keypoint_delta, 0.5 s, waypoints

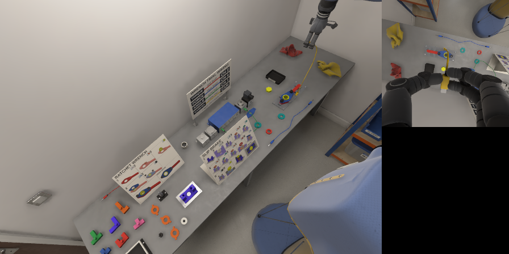R 596 908 1072, 0 100 0, -64 0 -77, 7, tips 0 -16 158, 15 12 159, -15 15 160. Base. Camera 2245, -12 85 52, 99 14 0

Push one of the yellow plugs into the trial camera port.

R547503476489500502514501504t500517490i500489494m500484491 B500500500
